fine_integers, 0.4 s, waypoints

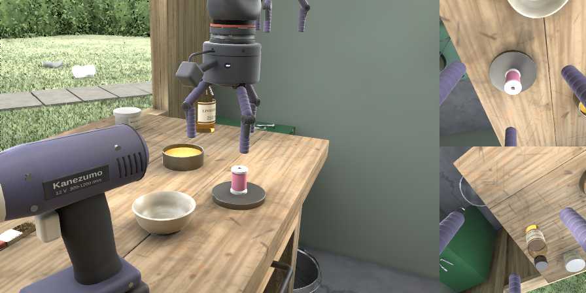R 640 -191 1059, 0 0 -100, 0 100 0, 102. L 608 135 911, 0 0 -100, 97 25 0, 102. Camera 396 662 1098, 37 -87 -33, -92 -40 3
63962,-19086,105899,-3,-31394,2,10193,60780,13492,91105,19185,24876,69,10200

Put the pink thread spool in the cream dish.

63965,-19093,105896,-3,-31402,4,10200,60039,10260,86617,19178,24866,0,6724
